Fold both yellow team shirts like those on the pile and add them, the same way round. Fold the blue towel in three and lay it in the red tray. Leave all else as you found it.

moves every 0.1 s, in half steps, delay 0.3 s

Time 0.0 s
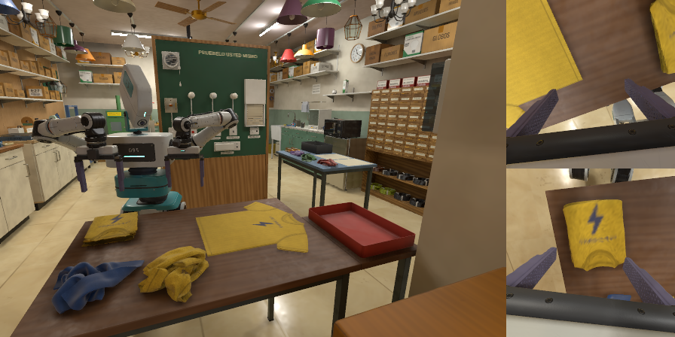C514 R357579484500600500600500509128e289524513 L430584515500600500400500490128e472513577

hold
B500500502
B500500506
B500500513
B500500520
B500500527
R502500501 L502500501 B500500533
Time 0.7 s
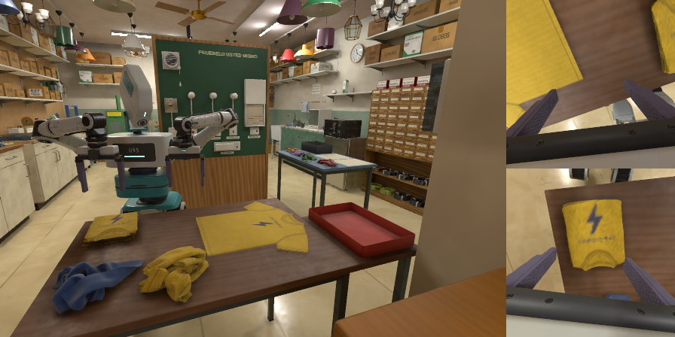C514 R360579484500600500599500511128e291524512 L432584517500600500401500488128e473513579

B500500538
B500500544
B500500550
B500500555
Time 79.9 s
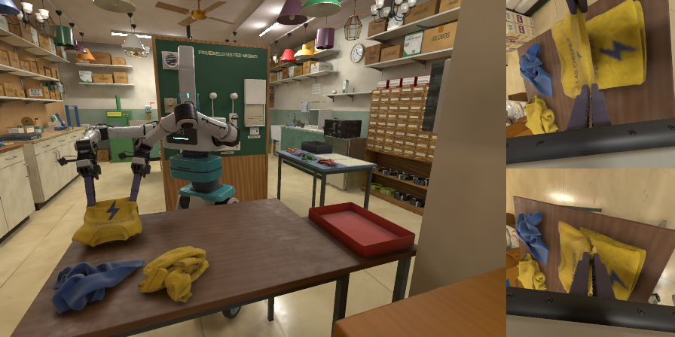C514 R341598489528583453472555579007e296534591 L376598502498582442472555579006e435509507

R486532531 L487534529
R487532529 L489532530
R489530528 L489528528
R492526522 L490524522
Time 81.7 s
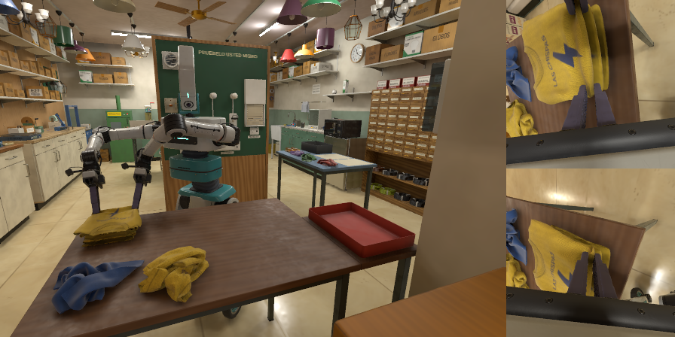C514 R336611502528583453472555579011e293538603 L371611514498582443472555579010e423518513

R498500499500500500512 L500500500500500500510
R499500502
R499498502500500500511 L499498502500500500520
R499496504 L499496504
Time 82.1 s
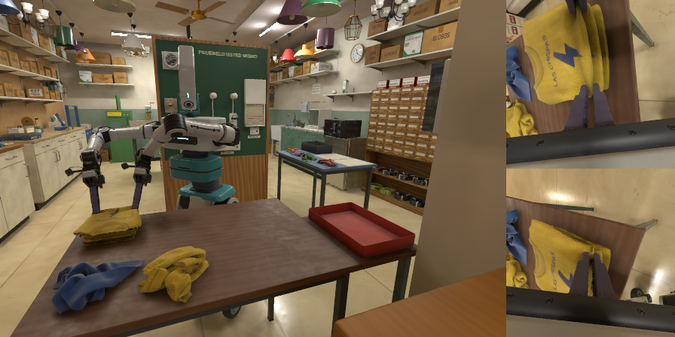C514 R335611502528583452472555579019e293538603 L371611514498582443472555579010e423518513

R499494504 L499494504500500500514
R499488504502500501500 L500490506
R496482505504500501505 L502482507502500501500
R493472506504500501500 L501472509504500501500
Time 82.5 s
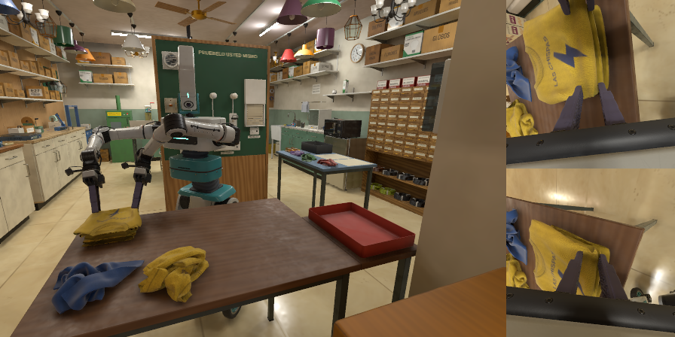C514 R335610502528583452472555579030e292537604 L371611515498582443472555579033e423517513

R493464506504500501500 L503466510504500501505
R492462505 L503464510504500501500
R492466504504500501505 L504466508
R492474504504500501500 L504472506503500499500
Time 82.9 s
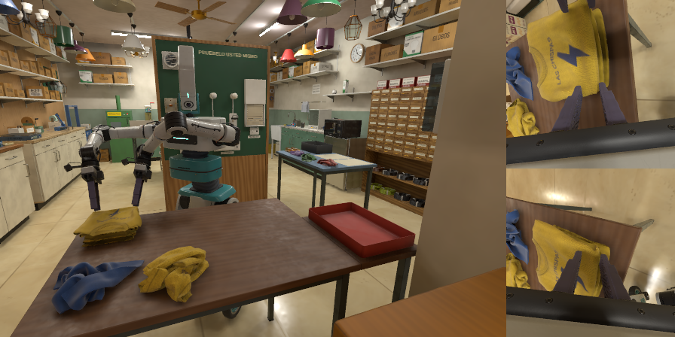C514 R334605503527585454471552580035e292535605 L371605517497583444471553580038e425514513

R497482503504500501500 L502482505504500501500
R497492501 L501492503
L500498500500500500503
hold
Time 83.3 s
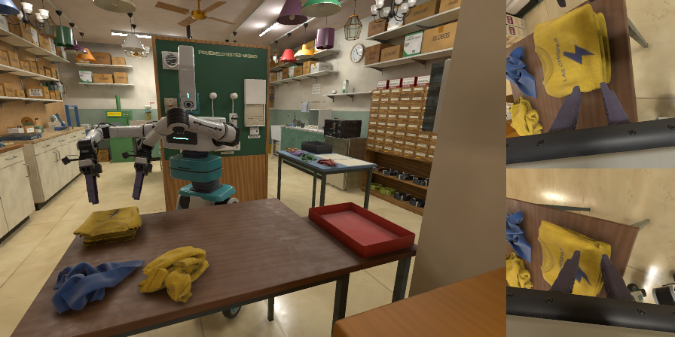C514 R332599504527586456471550581040e292532605 L372599518497584446471551581038e427511512

hold
hold
hold
hold
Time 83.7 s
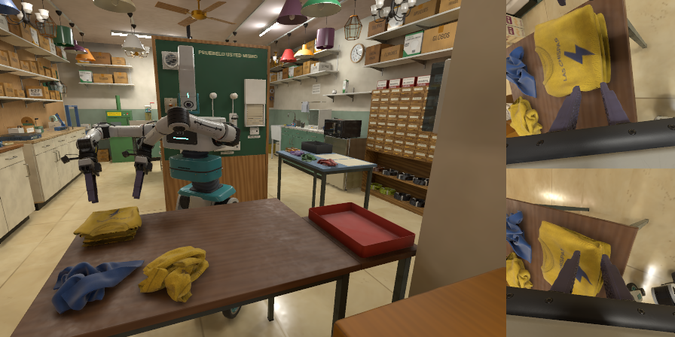C514 R332598504527586457471550582040e292532605 L372599518497584446471551581041e427511512

B500500502
B500500511
B500500526
R503500499 B500500542
R503500497 B500500555
L503500499 B500500563
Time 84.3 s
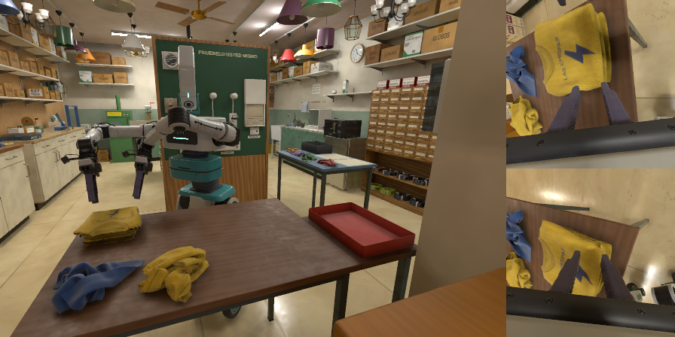C514 R334598503527586457470550581040e292532603 L373599517497584446470551581041e428511512

B500500566
R502500501 B500500564
B500500557
B500500546
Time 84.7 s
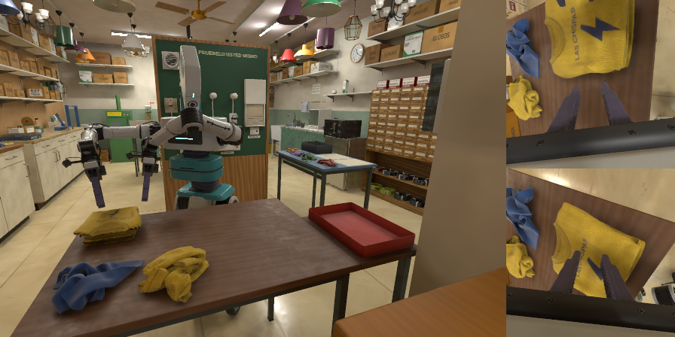C514 R354598488534586463456550575040e296532575 L390599509507584447456551574041e448511514

B500500531
R497498501 L497500501 B500500513
R496498500
R496500500 L497500501
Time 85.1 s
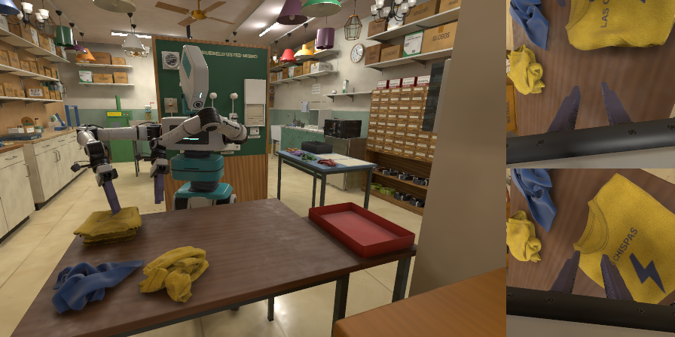C514 R374598478540586469444550567040e301532556 L406599504515584448445551566041e461511517

hold
hold
hold
hold
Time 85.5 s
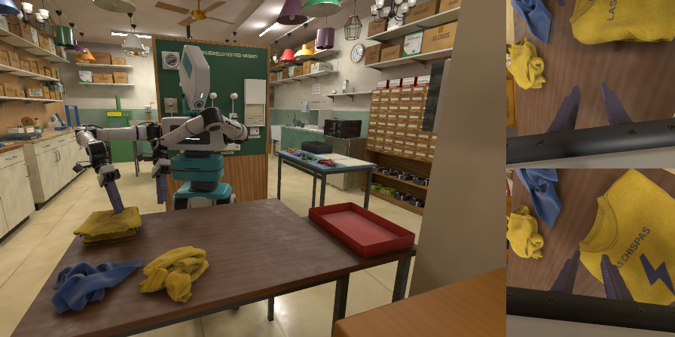C514 R375598477540586469444550566040e301532557 L406599504516584448444551566041e461511518

R496502499505504504500 L496502499506504502500
R490502498511508506500 L491504495513508505500
R485502494514510507500 L488504487515510506500
R478504490514512509500 L484504481515510506500
R473506488514512509500 L479504475514510507500
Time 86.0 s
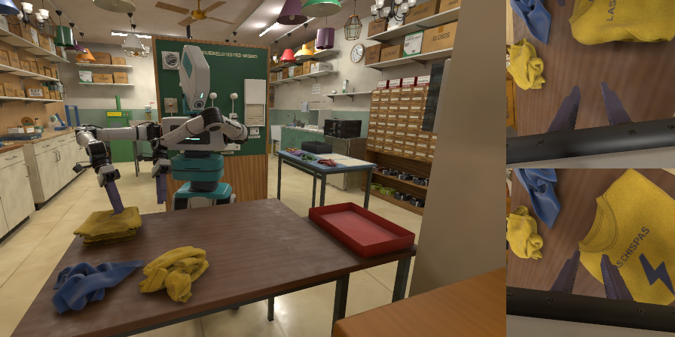C514 R374599477538588470444547568040e302532555 L406599504514586451445548568041e463511517

R469506486512510509500 L475506469514510507500
R465506485512510509500 L474506467512510507500
R461508483514510509500 L471506463513510505500
R462508482514510507500 L472508462515510506500
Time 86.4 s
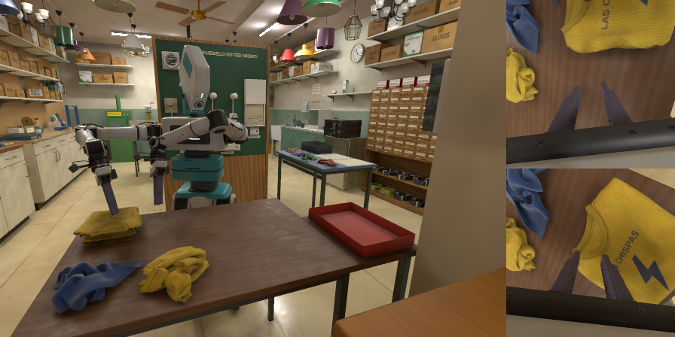C514 R369600475530593477448536577040e305530551 L402600499506591460448537577041e468515514

R462506482512510507500 L470508461514510507500
R459506483512512509500 L469506463512510507500
R461506483514512509500 L470506465512510507500
R465506485514510509500 L472506466514510507500
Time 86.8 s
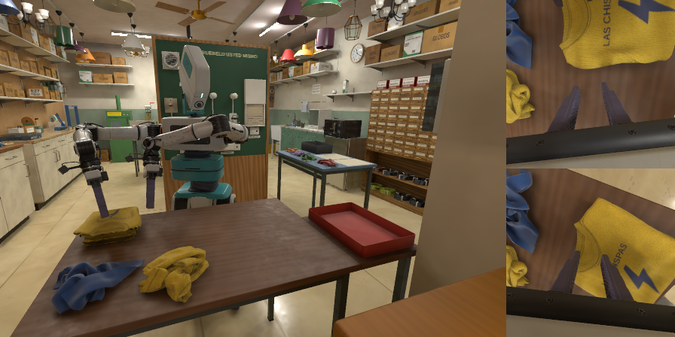C514 R362601472524596484451527583040e308529547 L396601492501595469453528584041e469518513

R467506485512510509500 L475506469514510507500
R471506487512510509500 L478504474512510507500
R476504491514510509500 L482502480512510507500
R482502496514510509500 L486502486513510505500
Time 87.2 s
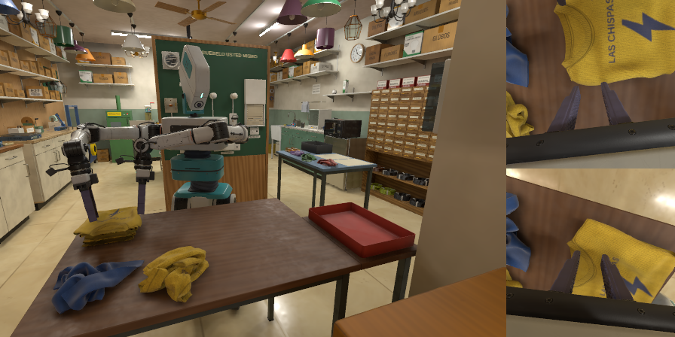C514 R353602468516598493458514590040e314529541 L390603483494598481459514590041e466526513

R488502498512510509500 L490500492513508505500
R494500500506506507500
R498500499 L498500499501502503500
hold
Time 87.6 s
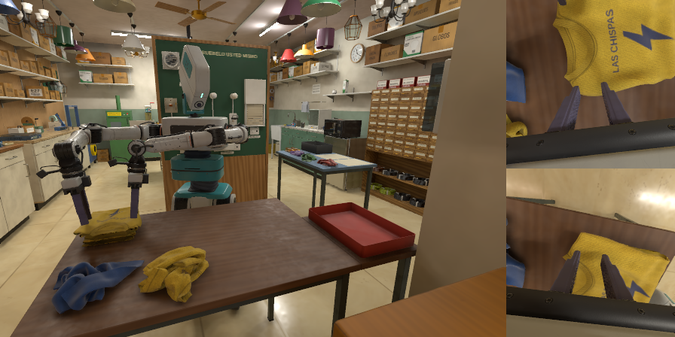C514 R348603466510599502464502593040e321529536 L386603480488599492465503594041e463530513

hold
R500506500 L502506501
R498514499 L502514501
R498524499 L502522501e500504500
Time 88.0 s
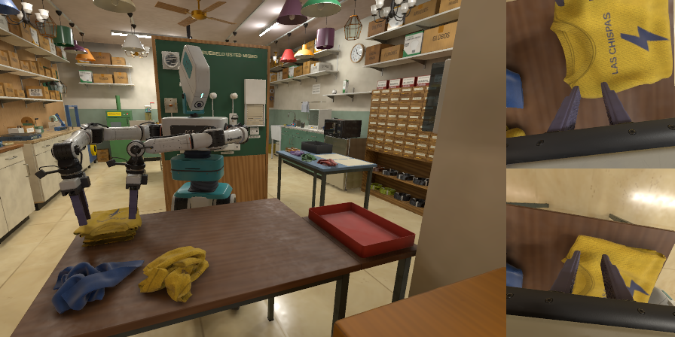C514 R348603466508600503466500594040e321529536 L385603480487599495467501594041e463531513

R498528499 L502528501
R497532501 L502530501
R497530501 L502532501
R498524499 L502524501500500500497
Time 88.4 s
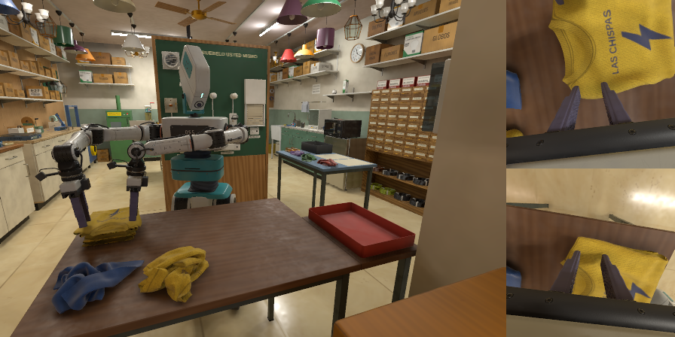C514 R347607466508600503466500594040e322531535 L386607480487599494467501594041e463532513

R498518499 L502518501
hold
hold
R498508499500500500490 L501508498501500498495
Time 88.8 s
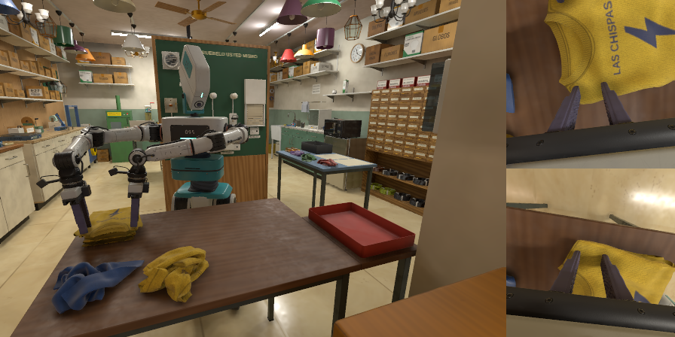C514 R347612466508600503466500594040e322533535 L386612480487599494467501594039e463535513

R498508499500500500490
R498508499500500500490
hold
R500508500500500500504
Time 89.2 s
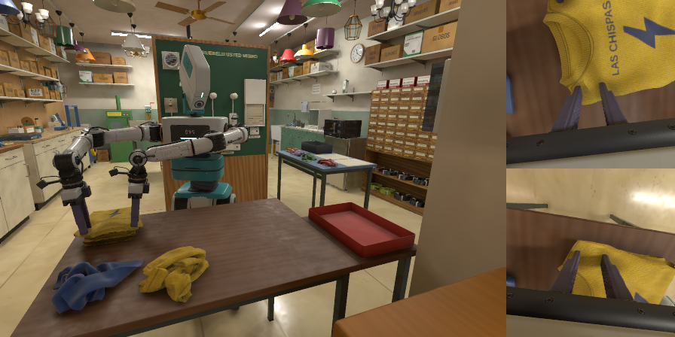C514 R347612466508600503466500594040e322533535 L386612480486599495467500594033e463535513

hold
hold
R498508499502500501490 L503508499498500499492
R498508499502500501490
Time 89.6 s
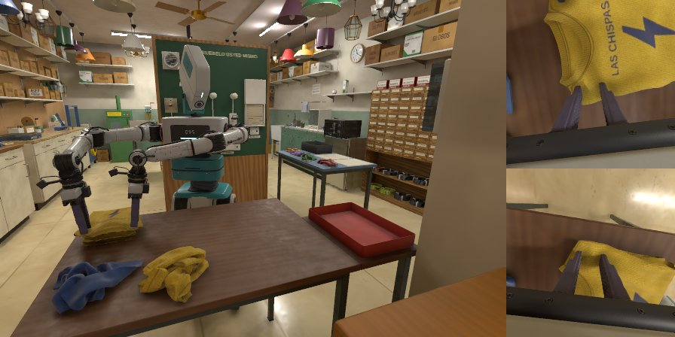C514 R347612466508600503466500594034e322533535 L386612480487599495467500594033e463535513

R499508502500500500490
hold
hold
R501508498500500500503
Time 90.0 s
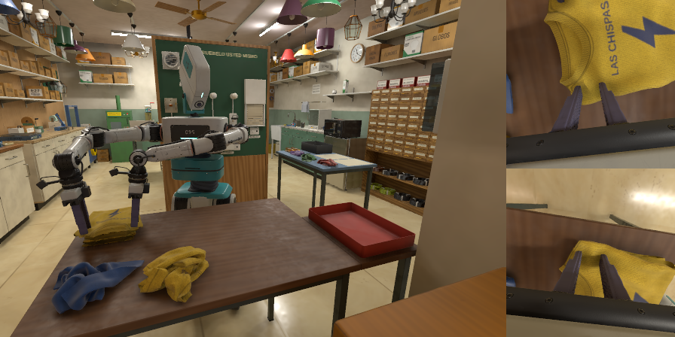C514 R347612466508600503466500594034e322533535 L386612480486599494467501594029e463535513

R499508497500500500497 L501508496501500498495
hold
hold
R500506500
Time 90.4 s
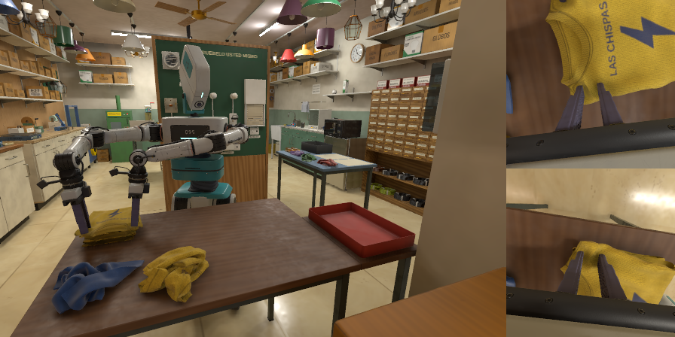C514 R347612466508600502466500594028e322533535 L386612480486599495467500594022e463535513

R500506500500500500490 L501508496498500499492
R498508499500500500490
R498508499500500500503
R498508499502500501496 L501506496501500498495
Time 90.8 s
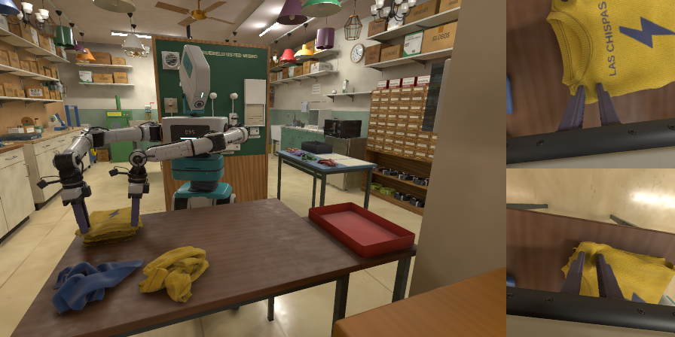C514 R347612466508600503466500594014e322533535 L386612480486599495467500594015e463535513

hold
hold
R500506500500500500500
hold
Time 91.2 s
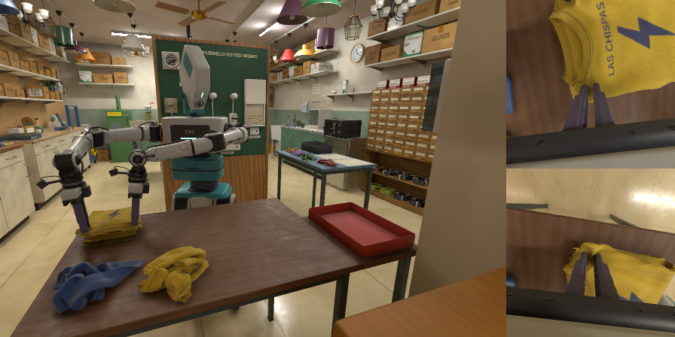C514 R347612466508600503466500594017e322533535 L386612480487599495467500594011e463535513

hold
L501506498498500499503
hold
R498506499500500500503
hold
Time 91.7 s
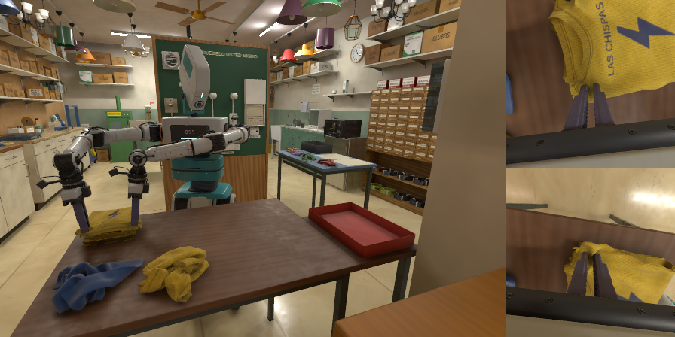C514 R347612466508600503466500594011e322533535 L386612480487599495467500594011e463535513

R501502498 L498502499500500500497
hold
R500504500500500500497
L500502500
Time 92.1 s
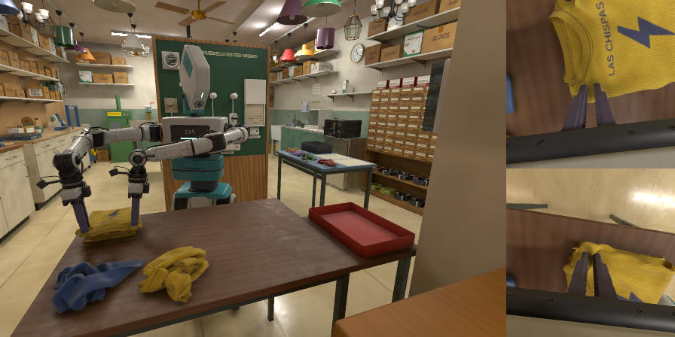C514 R347612466508600503466500594011e322533535 L386612480487599494467501594014e463535513

hold
R498502499500500500494 L501502498500500500494
R498498499498500499494 L500498500498500499494
R497494501496500499500 L500494500496500499500
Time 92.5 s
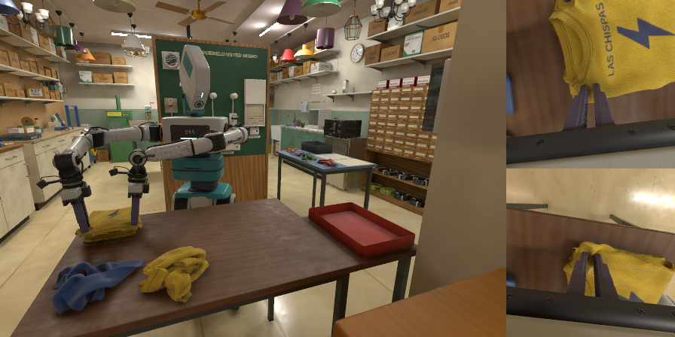C514 R347612466508600503466500594012e322533535 L386612480487599494467501594012e463535513

R496482505494500498500 L499482504495500496500
R494470511494500498500 L496470509495500496500
R493460514494500498490 L494460515494500498500
R494454517494500498500 L496454518494500498500
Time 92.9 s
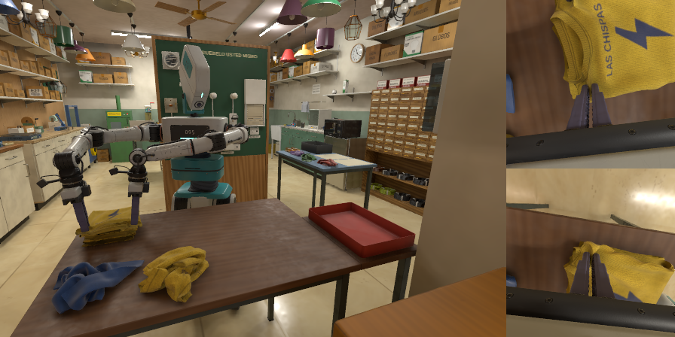C514 R347611466509600501466502594006e319532537 L386611480487599492467503594006e463533513

R494450517494500498500 L496452518496500499490
R494450517494500498500 L494450517496500499500
R494454517497500497500 L494452515495500496500e495464507
R493460514497500497500 L496460516495500496500e491464507
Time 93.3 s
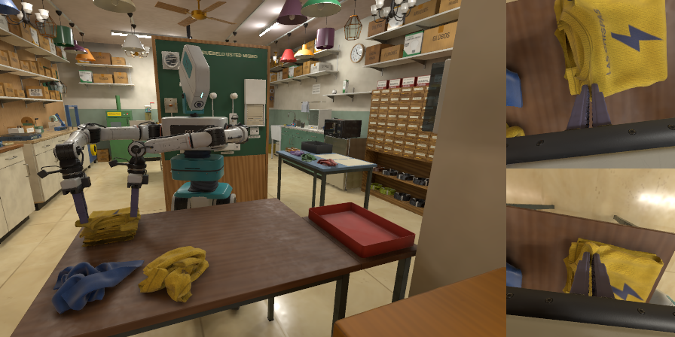C514 R345602469510599496466507594006e312527543 L385602484489599488467508594006e464527513

R494468511494500498500 L498470512495500496500e493476506
R497478507494500498500 L497478507494500498500
R499488504496500499500 L499486504
R498496499
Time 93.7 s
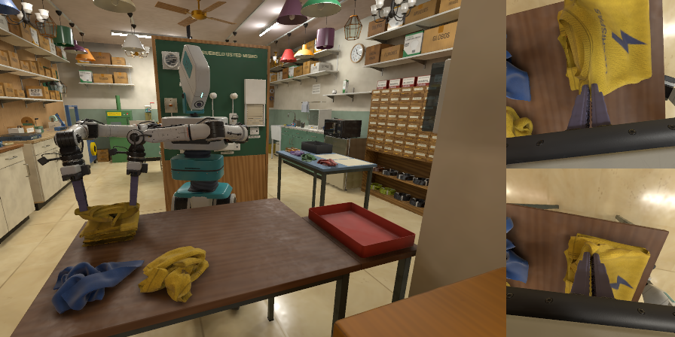C514 R344593472512599493466511594005e309525547 L384593486490598485467511594005e463521514

hold
hold
hold
R500500500
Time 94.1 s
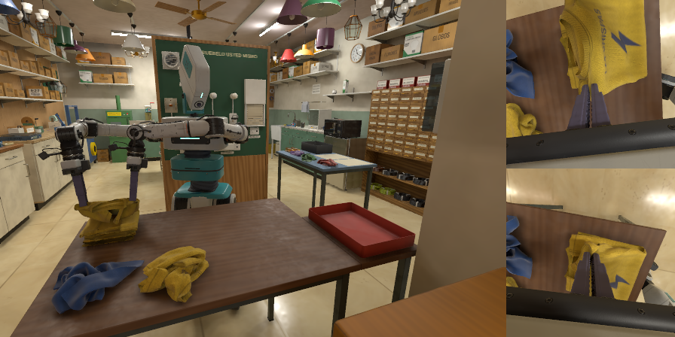C514 R343590473513599490466514593005e307524550 L383590488491598482467514593005e463519515

L499500502500500500500
hold
hold
Le499514497
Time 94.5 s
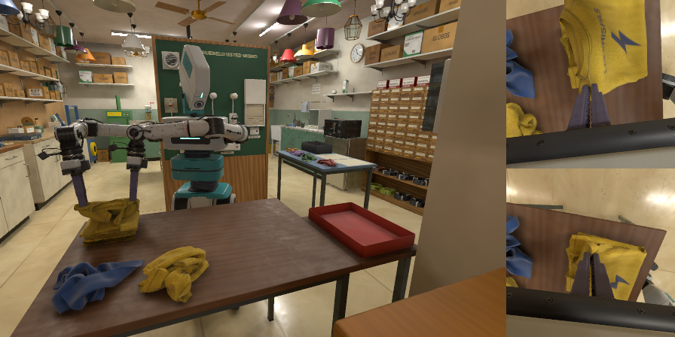C514 R344590473513599490466514593005e307524550 L383590488492598482467514593005e462519515

Le502530494
Le500540494
Le498546495
R499496504498500499500 L499498502498500499500
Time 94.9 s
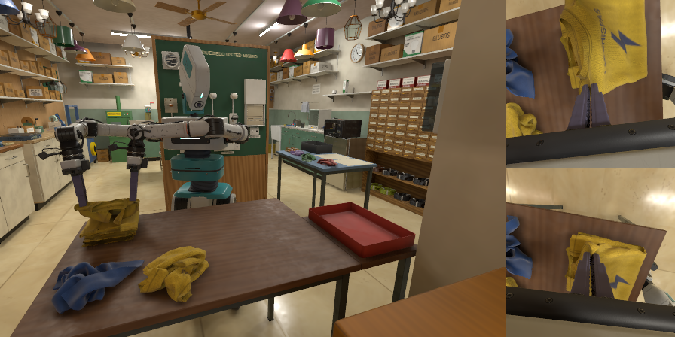C514 R344590473513599490466514593005e307524550 L383590488492598482467514593004e463522514

R496490509494500498500 L496490509494500498500e493506502
R494478517493500497500 L493478519493500497500
R488466527493500497500 L489466528493500497500
R485456533493500497500 L490458533493500497500
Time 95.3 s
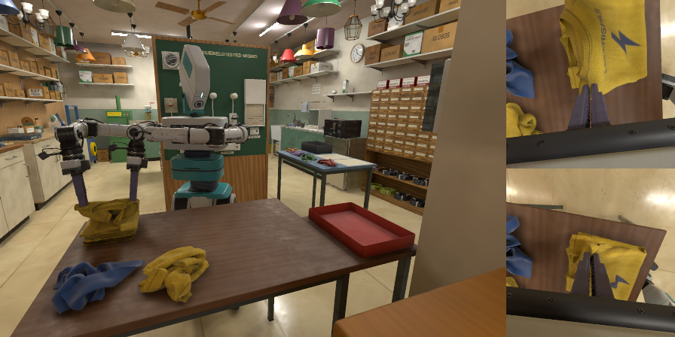C514 R344590474513599489466515593005e306524551 L383590488492598481466515593004e462528514

R487452534493500497500 L489452534493500497500
R489450530493500497500 L491450531493500495500
R492450522494500498500 L493450523493500495500
R496450511493500497500 L498450512493500497500
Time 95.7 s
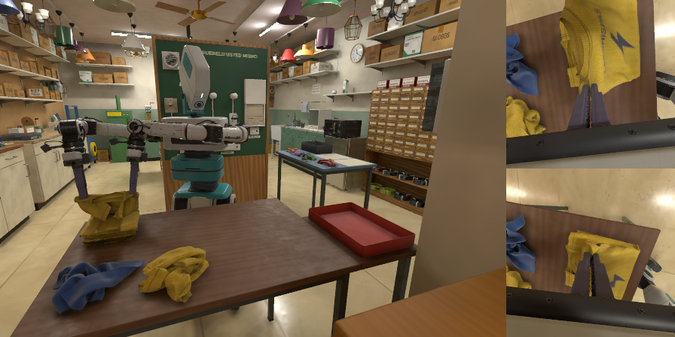C514 R341582480515597483467521592005e300522561 L381582494493597475467521592004e460523515

R500452500491500496500e493486519 L501452503491500496500
R501452496489500496500 L503452497489500496500
R502450494489500496500 L504450495489500496500
R504448491489500496500 L505450493489500496500
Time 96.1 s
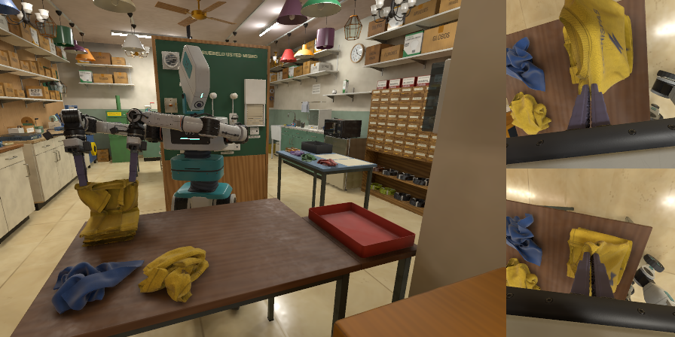C514 R340571484517596477467527590005e297520566 L380571498496595470467527590004e457516518

R505448491489500496500 L505448491489500494500e496458518
R505448491489500496500 L505448491489500496500e495452519
R505448491489500496500 L507448492489500496500
R506448489489500496500 L508448490489500496500
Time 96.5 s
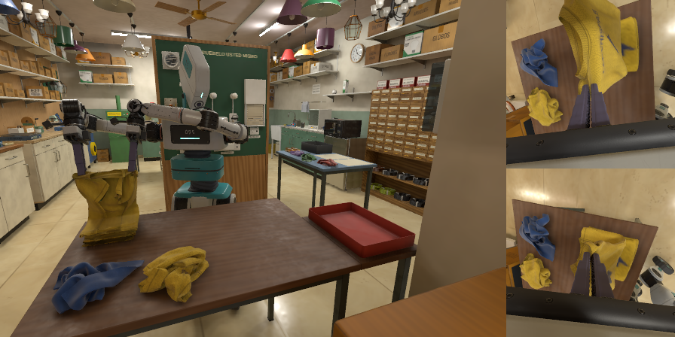C514 R340561482520593471468535588005e297519568 L380561497498593463468535588004e456512519

R509452488489500496500 L509450488489500496500e496466518
R508452490489502496500 L509452488489502496500e502462518
R510450491488506498500 L511452487489504496500e509462516
R512448490490508498500 L517448483491506496500e517458517
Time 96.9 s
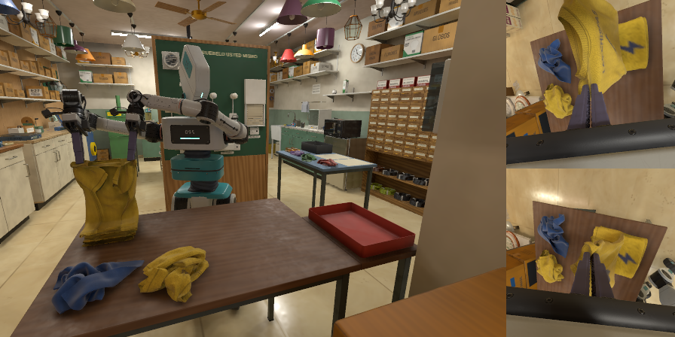C514 R342549480523590462469544585005e297516569 L382548495501589455469544585004e455501524

R517448489490508498500 L521446478491508496500e522462515
R519448490491508496500 L524446477491508496500e524470509
R521448489491506496500 L526448476490506498500
R521452491491506496500 L526452478490506498500
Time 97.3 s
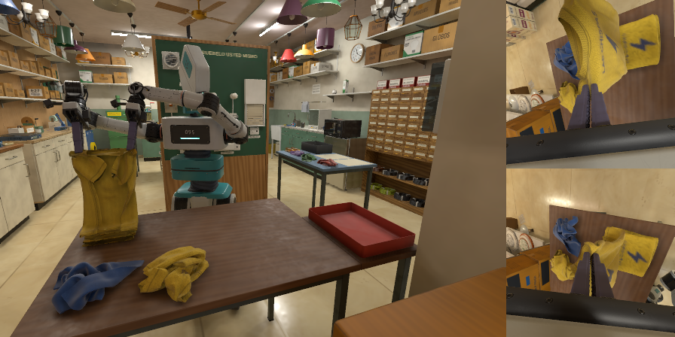C514 R344538478523586454474551582005e298513568 L385538491502585448474551582004e458493527

R518458492490508498500 L523460479491508496500
R514468492490508498500 L518468481491508496500
R511478493491508496500 L514476486491508496500
R506486496493506497500 L507486492
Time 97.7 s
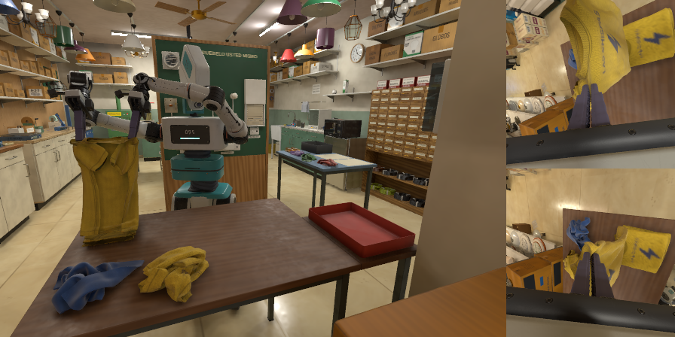C514 R348528476523583449478556580005e299510567 L389528487500582443478556580004e463489528

L503494497496502499500
hold
hold
L500502500
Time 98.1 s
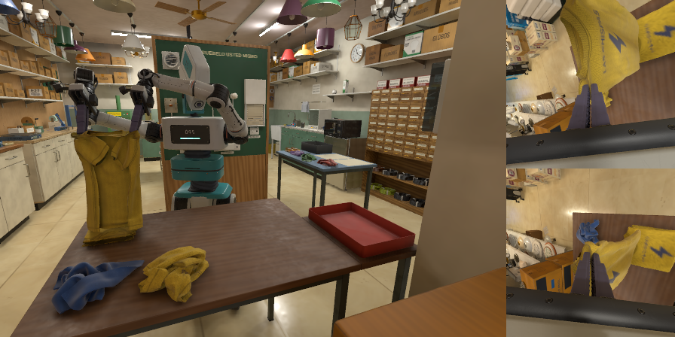C514 R351522475521578442484562577005e300509567 L393522484499578438484561577004e466487528

R500498500e501492503 L500498500
R500486500e501480503 L500488500e499484504
R500470500e500468500 L499470502e499468502
R499456502e500458500 L501456503e499458502
